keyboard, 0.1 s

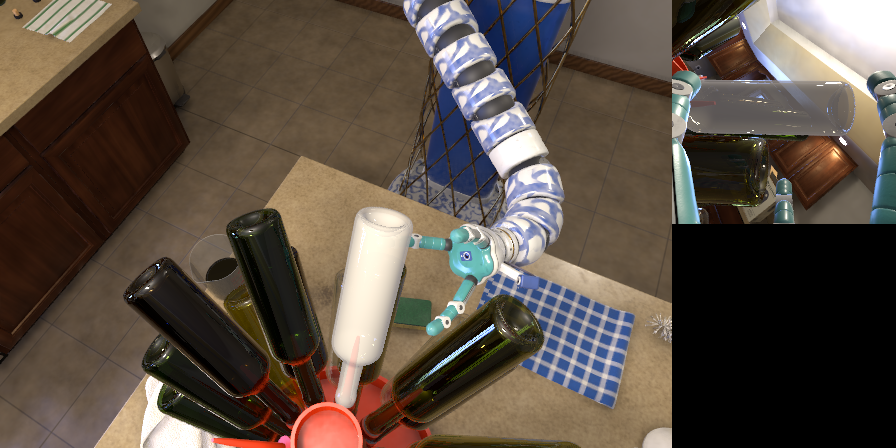R 95 600 285, -78 -45 -43, -16 -53 84, 142, tips 0 -82 147, 71 41 147, -71 41 147. Camera 1102, -4 86 51, 100 4 0

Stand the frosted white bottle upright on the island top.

> a11 r7 s6
